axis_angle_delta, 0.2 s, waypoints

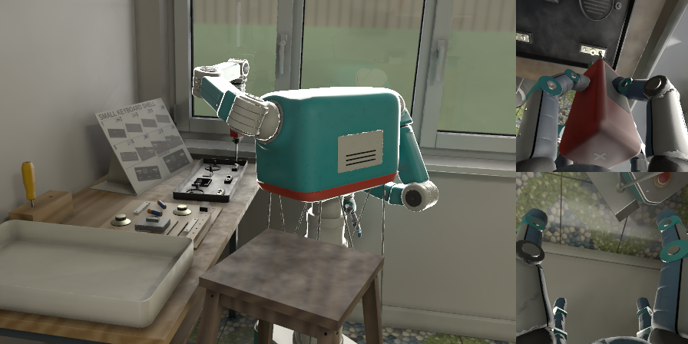R 152 -253 553, -2 2 -100, 99 13 -2, 126, tips 0 -73 123, 72 0 123, 0 72 123, -72 0 123. L 535 -20 917, 1 -1 -100, 98 22 1, 35, tips 0 23 122, 25 0 122, 0 -25 122, -23 0 122. Base. Camera -1031 1072 1291, 76 -58 -29, -60 -80 3

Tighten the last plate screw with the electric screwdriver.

right position: 0.0 0.0 0.0; rotation: 0.99 0.12 0.06 0.4
left position: -0.7 0.4 3.6; rotation: -0.01 -0.02 -1.00 1.1; gripper: 2.0; thumb: 0.0 -3.5 -2.6; index: -4.6 0.0 -3.9; middle: -0.3 4.7 -4.0; ring: 4.4 0.0 -3.9
base: 0.1 0.0 0.0
